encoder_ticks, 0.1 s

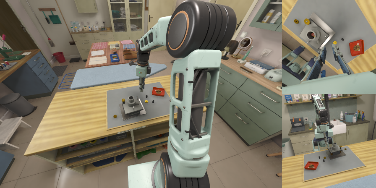R joints 9 24 16 94 -6 63 -58, 529 32 194, 0 1 -100, 92 -39 0, 25. Torso joints 369. Base. Camera 1 122 649, 71 -11 -69, -16 -99 0
2153,2318,2233,3115,1974,2768,1386,25,369,0,0,2048

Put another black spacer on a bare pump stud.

2194,2335,2203,3117,1976,2749,1385,25,369,0,0,2048
